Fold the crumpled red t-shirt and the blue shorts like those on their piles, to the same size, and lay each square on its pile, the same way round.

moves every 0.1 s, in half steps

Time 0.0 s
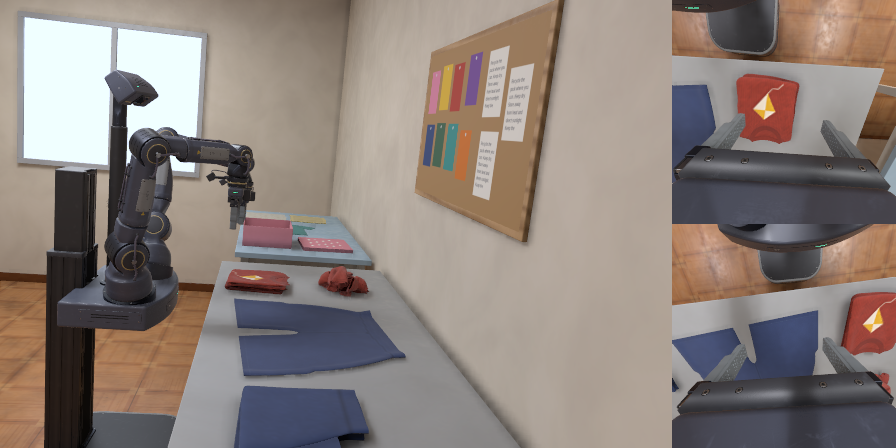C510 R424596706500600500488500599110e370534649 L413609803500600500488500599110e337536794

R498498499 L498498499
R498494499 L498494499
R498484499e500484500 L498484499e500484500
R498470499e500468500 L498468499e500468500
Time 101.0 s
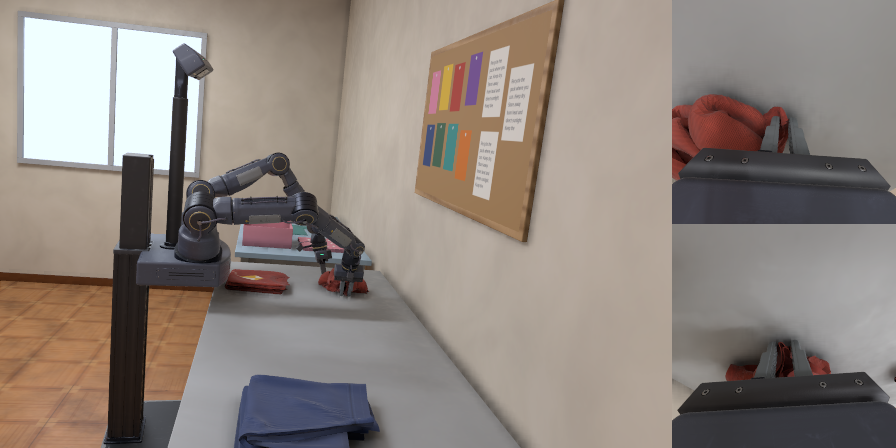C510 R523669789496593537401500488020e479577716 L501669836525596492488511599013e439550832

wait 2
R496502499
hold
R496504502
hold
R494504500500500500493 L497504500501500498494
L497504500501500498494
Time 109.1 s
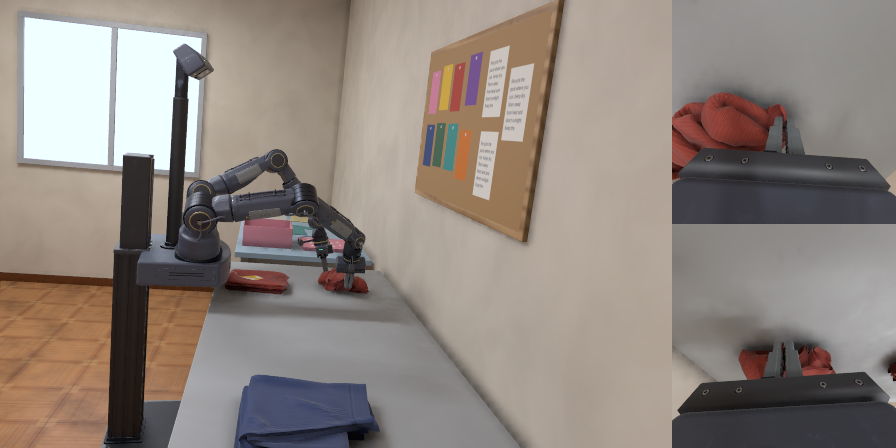C510 R525658786501593538401505488004e478569713 L502662839526596491503508600005e436547835

R516422479501500490500 L507450517504530495500
R514420481501500490500 L508448518504530495500
R514420481502498489500 L508446518505530494500
R513426479502498489500 L508448512505530494500
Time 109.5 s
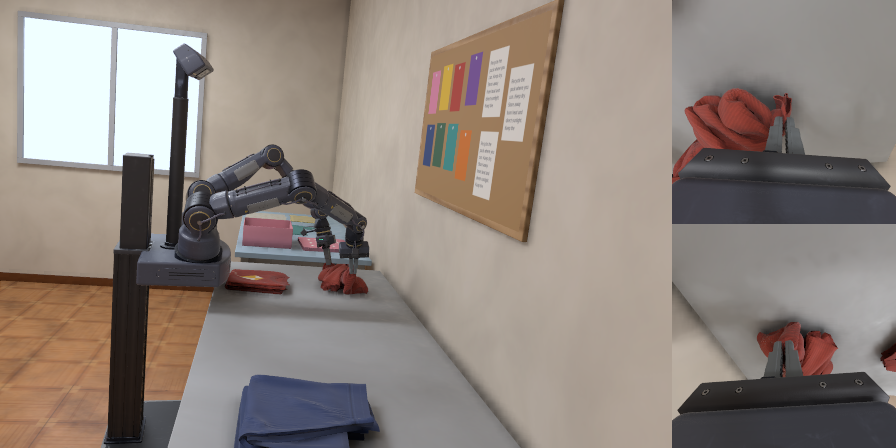C510 R529642781507592539402513488004e475557707 L504652842527596489525504597005e431543839

R513428479502500489500 L509446514505532494500
R509434481501500490500 L508450512505532497500
R506438481501500490500 L506448511504530495500
R503442481501500490500 L508450509504530495500
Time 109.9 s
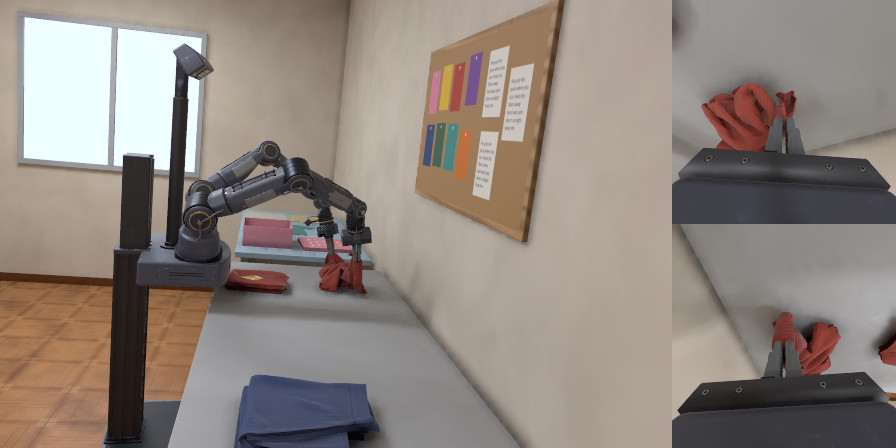C510 R531629777514591539403520488004e471548703 L506641845528595486547500588005e427540842

R502444483501500493500 L509448511504530493500
R502448483501500493500 L509452508504530493500
R500452482501500493500 L509452511505530491500
R500454482499502492500 L509452508505530491500
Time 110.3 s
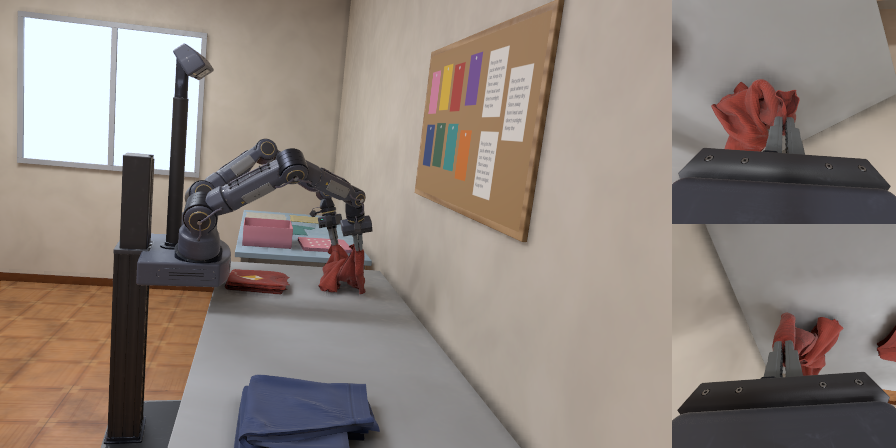C510 R532618774519590540404526488004e467541699 L509631847529594482565494576005e423539845

R499456483499502492500 L509452508504530493500
R497458485499500492500 L510454506504530493500
R497458485501500493500 L512452508504530493500
R497460485500500494500 L509452508504530493500
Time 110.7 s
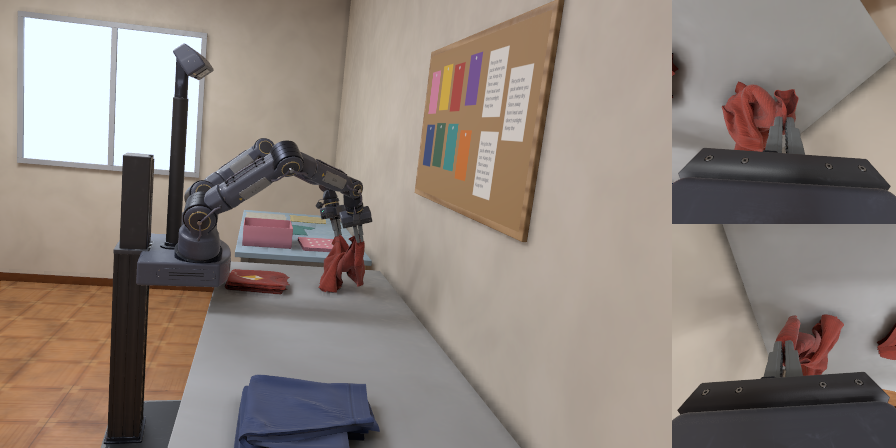C510 R531609771525589539406531489004e463535696 L511621849530593478580488559005e422538847

R497460485500500494500 L508452507504530493500
R496460486499500492500 L508452507504530490495
R495460485499500492500 L509450505504530490500
R495458485499500492500 L507448504504530493500
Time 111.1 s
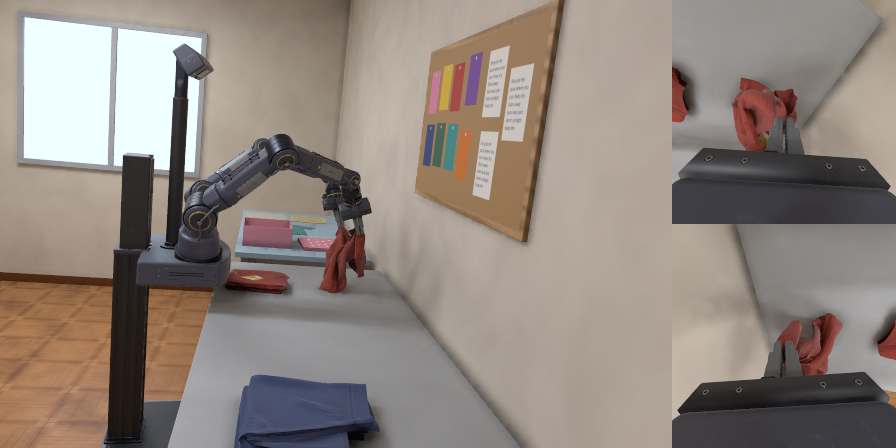C510 R531601768529587539407536489004e459530693 L513611851530592474590482540003e421539848

R495456485501500493500 L506446502504532493500
R495454488501500493500 L502446501504530493500
R495452488501500493500 L502444501505530491500
R494448489499500492500 L501442498504526490500
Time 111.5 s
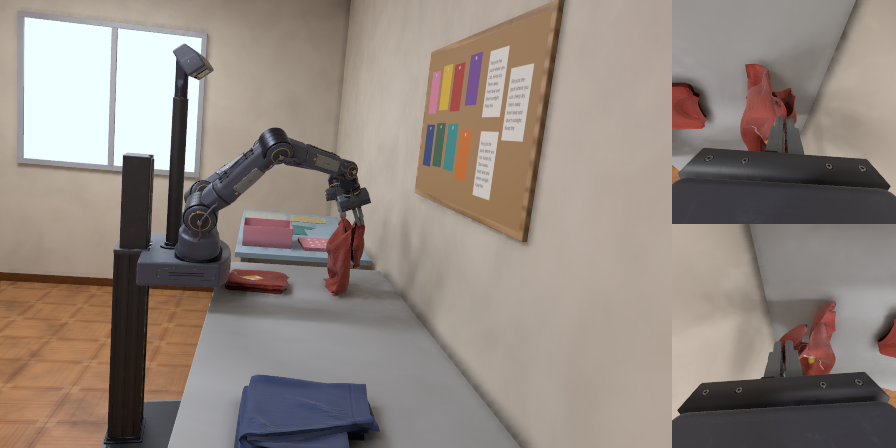C510 R530592765534586539409541489004e454526691 L514600851529591470595475519003e421540848

R495444488501500490500 L501436498503520487500
R494442489501500487500 L498432499504512483500
R491440489502500486500 L498430499504504480500
R488434490502500486500 L497428497503500479500
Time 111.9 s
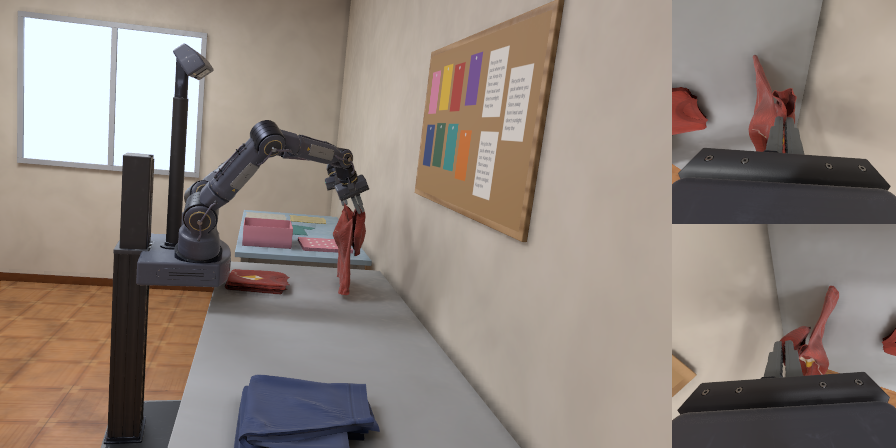C510 R529579763541582539413549489004e448521688 L515586851538588470592463511003e417535848

R488432490502500486500 L496424499503500479500
R488430490502500486500 L494420498503500479500
R486428488503500484500 L493416496503500479500
R484426488502500486500 L491416498503500479500
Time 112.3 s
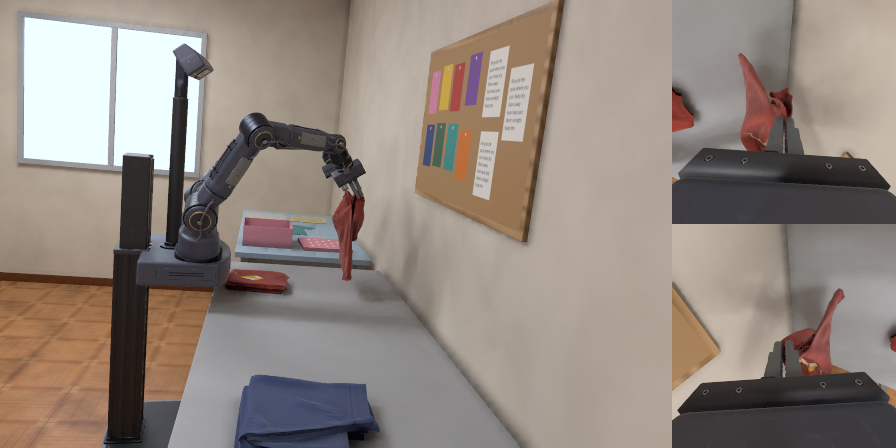C510 R527565761550577541419558490004e440516686 L514569851551581472586450510003e409528847

R482424490502500486500 L489412498501500477500
R482422490502500486500 L486410498501500477500
R481422491502500486500 L486410498503500479500
R481424491502500486500 L487414497504500480500
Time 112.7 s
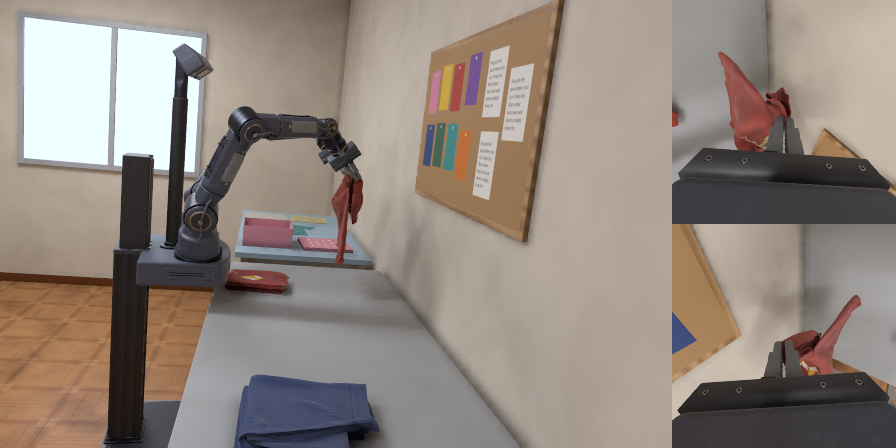C510 R523549760557571541425566491004e432512683 L511551851563573473577437509003e400522846

R484432491503500487500 L487422497503500481500
R487446494501500490500 L487436497502500486500
R488460495501500493500 L490450496502500489500
R493476496 L494472498501500493500
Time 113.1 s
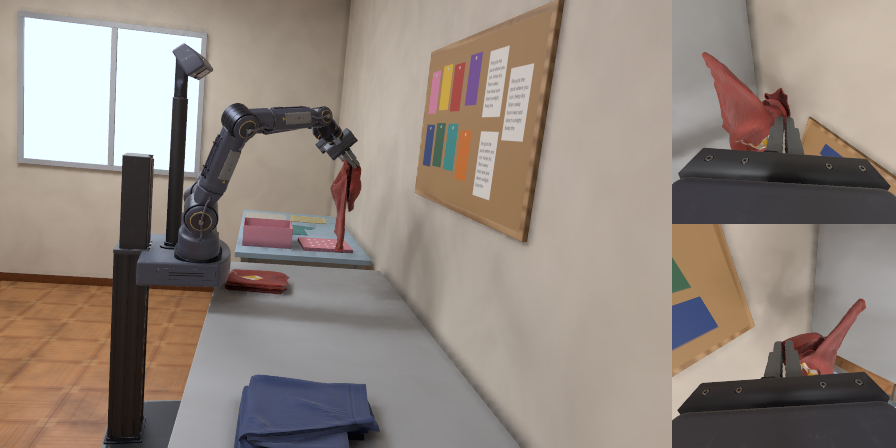C510 R521539759562567542430570491004e427510682 L509538850570567474570429508003e395519844

L497490500
R498498499
hold
L497498497
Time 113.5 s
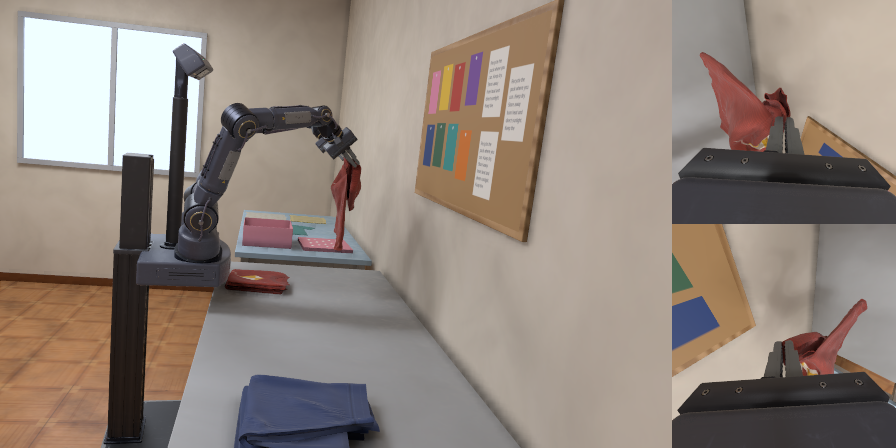C510 R521538759562567542429570491004e426510682 L510538851570566474570429509003e395519844

hold
B498497499
B493490497
B487480494
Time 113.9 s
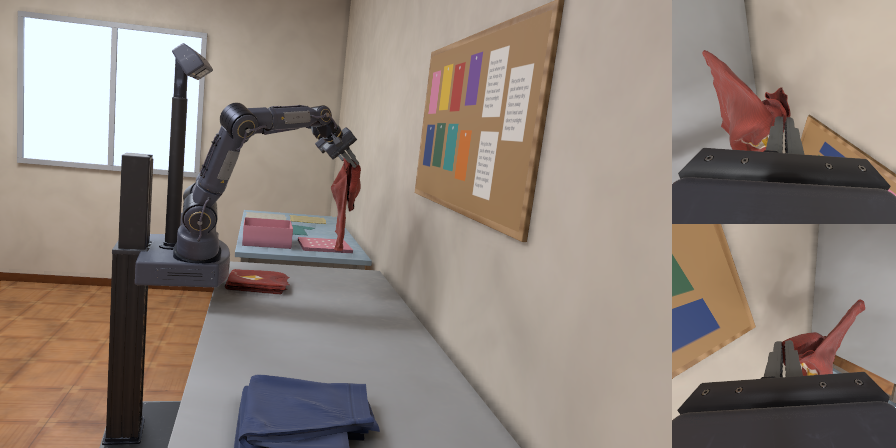C510 R520538756562567541429570492004e425510680 L509539848570566473570429508003e395519843

B481469491
B475461489
B470454487
B467450485
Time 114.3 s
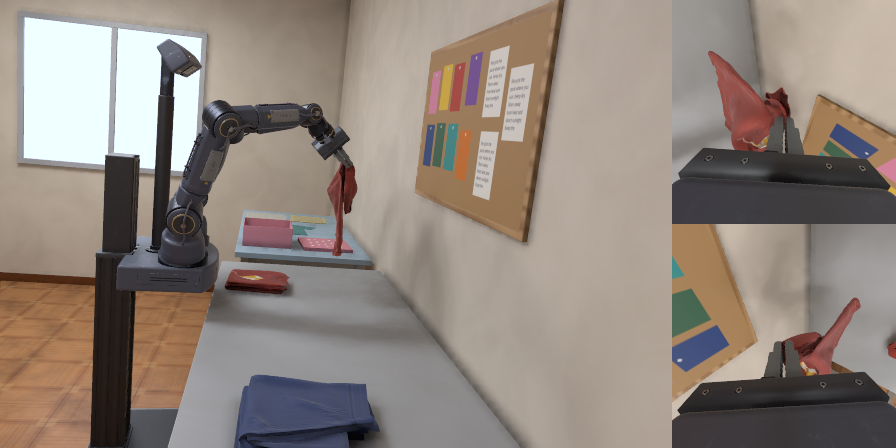C510 R513538730563567539429570494004e417510661 L506538822569566471570429506003e392519824

B465446484
B463443483
B463443483
B464444483
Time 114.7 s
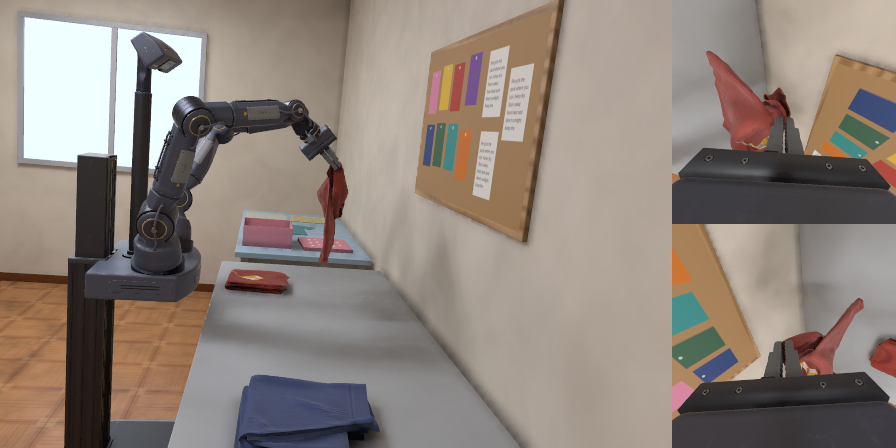C510 R504538696565567536429570498004e404510632 L500538789568566468571429502003e387519797

B466447484
B469452486
B473459488
B478467490
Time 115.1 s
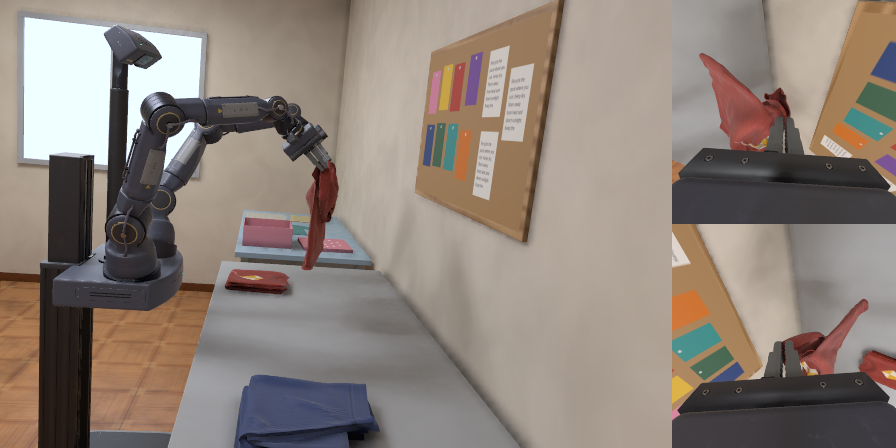C510 R494538669566567534429570501004e392510608 L495538761566566466571429499003e381519773

B484476492
B491486495
hold
hold
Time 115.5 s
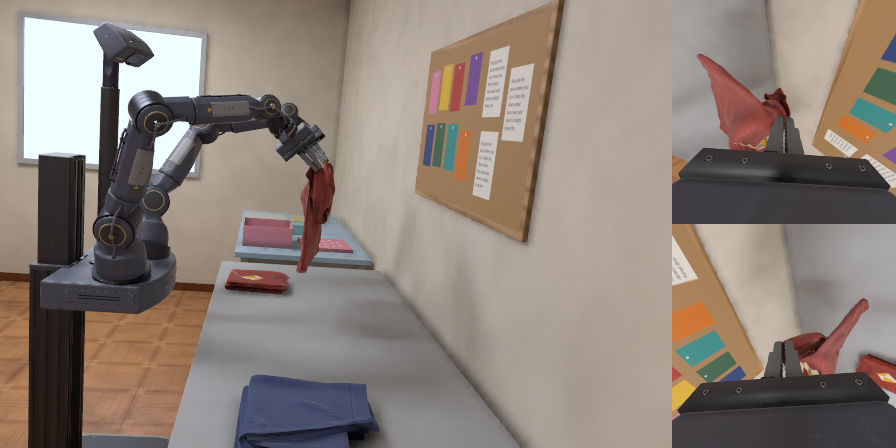C510 R492538662567567533429570501004e388510599 L493538754566566465571429499003e379519764

hold
hold
hold
hold
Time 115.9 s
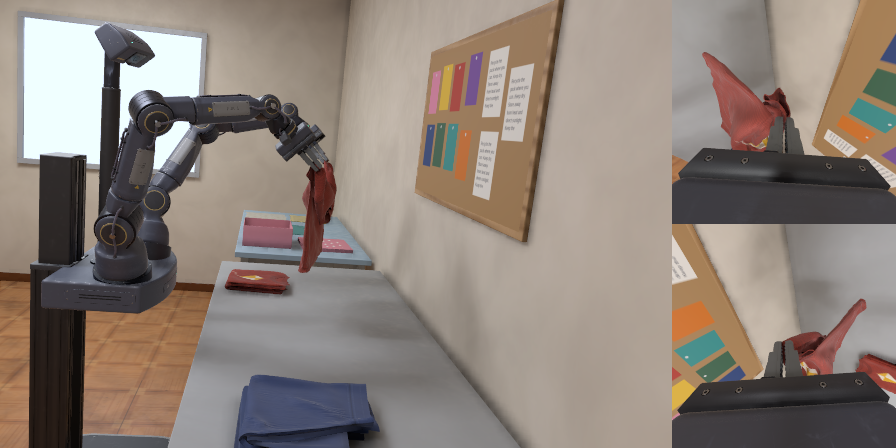C510 R491538662567567533429570501004e387510600 L493538755566566465571429499003e379519765

hold
hold
hold
hold
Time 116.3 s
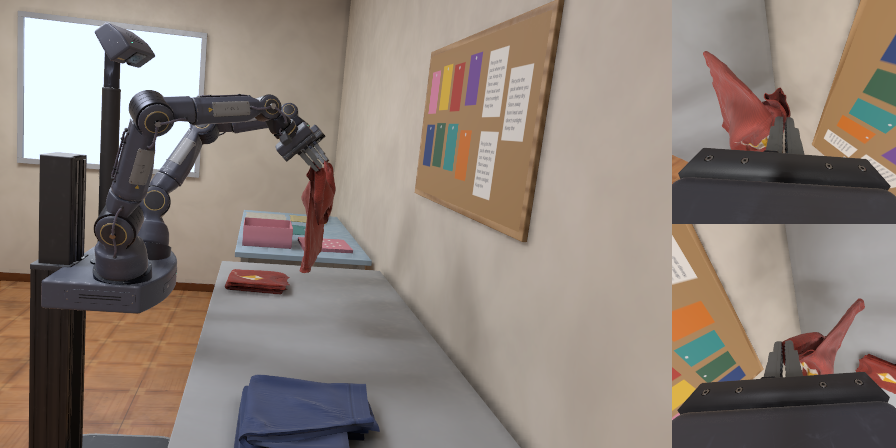C510 R492538662567567533429570501004e387510600 L493538755566566465571429499003e379519765

hold
R501500490501498498500 L495500496
R506502481501496498500 L495500493500498497500
R512502471503494497500 L496502489498498496500
